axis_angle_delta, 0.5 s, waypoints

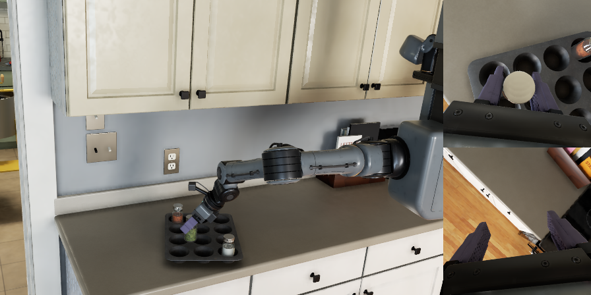R 274 -359 434, 42 33 -85, 86 -45 25, 94. L 335 717 112, 38 48 -79, 79 -61 0, 43. Base. Camera -1092 1113 887, 90 -31 -31, -31 -95 6

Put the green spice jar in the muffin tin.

right position: 0.0 0.0 0.0
left position: -2.2 4.3 -1.1; rotation: 0.91 -0.38 -0.19 0.1; gripper: 3.4
